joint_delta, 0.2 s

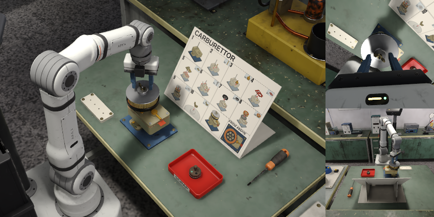R joints -20 -2 114 0 68 -25, 416 132 196, -1 0 -100, 71 -70 0, 48. Torso joints 352. Base. Camera -184 -829 1292, 40 55 -73, 81 -58 0

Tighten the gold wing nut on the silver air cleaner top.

R500498500498501221500 B500500500
